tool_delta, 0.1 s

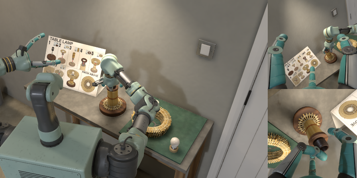R -94 873 1125, 1 93 36, 2 -36 93, 78, tips 0 28 102, 49 28 147, -48 28 147. L -351 571 972, 75 7 65, 66 0 -75, 142, tips 0 82 147, 71 -41 147, -71 -41 147. Base. Camera 1034, 2 61 79, 100 -3 0

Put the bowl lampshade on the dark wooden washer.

R499479467500500500500t500500499i500500500m499501501 L500500500500500500500 B500500500
